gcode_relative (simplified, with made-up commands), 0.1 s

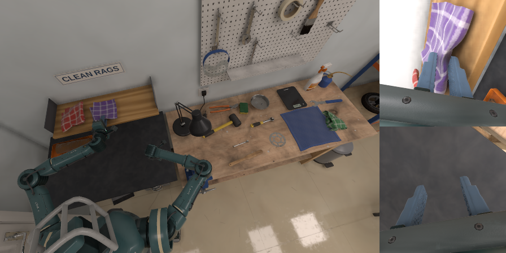R 481 -163 107, 24 4 -97, -60 -78 -18, 50. L 651 87 355, 93 10 -34, -34 -3 -94, 18. Base. Camera 59 -371 1218, 47 -3 -88, -14 -99 -4

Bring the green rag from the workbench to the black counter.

T2 G91 G1 X-7.6 Y-0.9 Z0.6
